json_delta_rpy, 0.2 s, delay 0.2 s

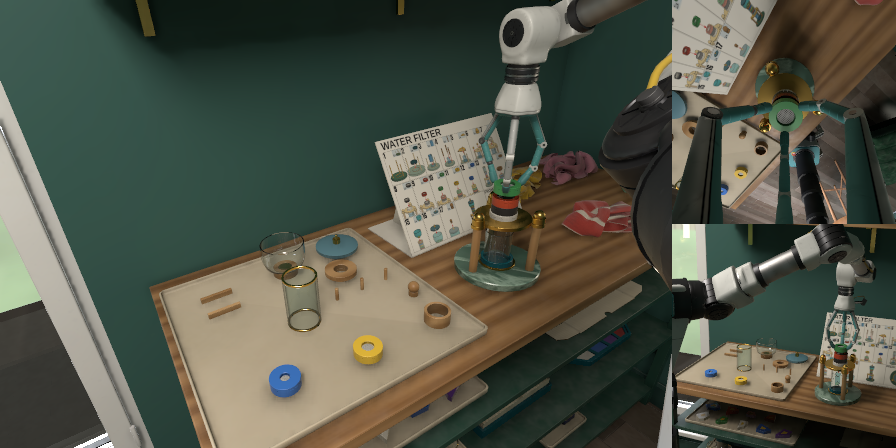R 110 -728 220, 0 0 -100, -81 59 0, 48, tips 0 -27 199, 27 16 199, -28 18 199. Base. Camera 197 157 575, 28 -84 -47, -95 -29 -6

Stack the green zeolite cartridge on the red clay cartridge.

{"arm": {"position": {"x": -0.4, "y": 0.0, "z": -3.7}, "grip": 0.19}}
